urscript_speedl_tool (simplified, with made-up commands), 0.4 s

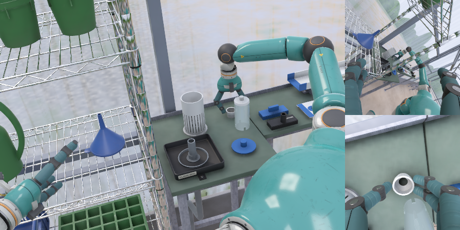R 124 824 1232, 0 100 0, 100 0 8, 38, tips 0 -28 145, 12 27 146, -12 27 146. L -311 527 630, 43 10 90, 56 -81 -17, 126, tips 0 75 145, 12 -74 147, -12 -74 147. Base. Camera 858, -7 55 83, 99 12 0

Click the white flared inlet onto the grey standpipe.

right: speedl(in_tool([-0.001, 0.000, 0.002, 0.00, 0.00, 0.00]), a=5)
right: rq_move(221)
right: set_thumb([0.000, 0.040, -0.012])
right: set_index([0.000, -0.029, -0.007])
right: set_middle([0.000, -0.027, -0.007])
left: speedl(in_tool([0.000, 0.000, 0.000, 0.00, 0.00, 0.00]), a=5)
left: rq_move(0)
left: set_thumb([0.000, 0.000, 0.000])
left: set_index([0.000, 0.000, 0.000])
left: set_middle([0.000, 0.000, 0.000])
set_base([0.000, 0.000, 0.000])
